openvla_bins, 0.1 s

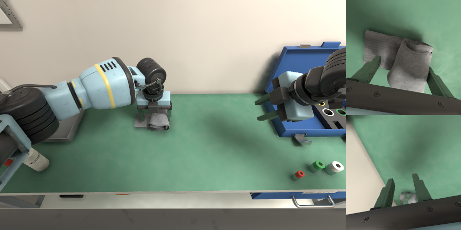R 260 -15 489, -25 29 93, 1 96 -29, 38. L -66 11 650, -1 64 77, 100 1 0, 91. Base. Head 0 50. Camera 1393, 0 -64 -77

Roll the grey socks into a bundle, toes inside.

128 128 128 128 128 128 89 125 128 127 128 128 128 255 128 128 128 128 128
